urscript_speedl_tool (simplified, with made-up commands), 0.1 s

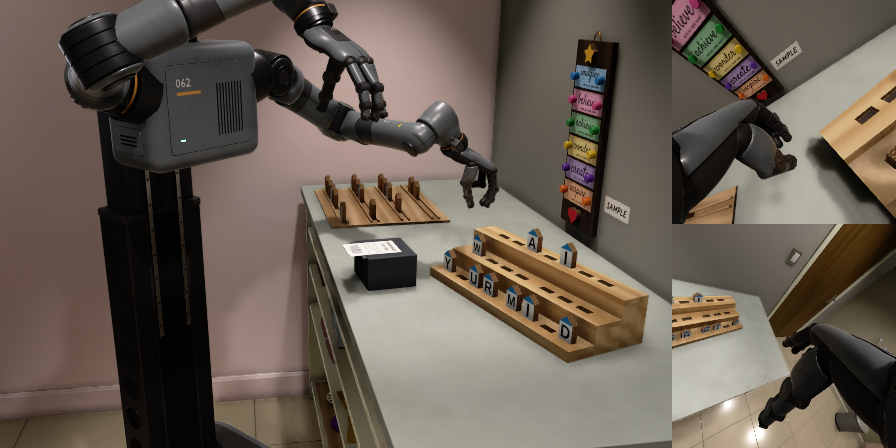R 21 160 1130, 0 100 0, 77 0 -64, 96, tips 17 -13 122, 29 106 123, 6 107 125, -18 107 121. L 333 439 1544, 0 100 0, -95 0 -31, 21, tips 17 -28 124, 25 -66 125, 6 -65 125, -13 -41 67. Base. Camera 1400, 0 30 95, 100 1 0

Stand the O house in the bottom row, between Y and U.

right: speedl(in_tool([0.000, 0.000, 0.000, 0.00, 0.00, 0.00]), a=5)
right: rq_move(0)
right: set_thumb([0.000, 0.000, 0.000])
right: set_index([0.000, 0.000, 0.000])
right: set_middle([0.000, 0.000, 0.000])
right: set_ring([0.000, 0.000, 0.000])
left: speedl(in_tool([-0.230, -0.043, 0.010, 0.00, -0.02, 0.09]), a=5)
left: rq_move(198)
left: set_thumb([0.000, 0.000, 0.000])
left: set_index([0.000, 0.000, 0.000])
left: set_middle([0.000, 0.000, 0.000])
left: set_ring([0.000, 0.000, 0.000])
set_base([0.000, 0.000, 0.00])
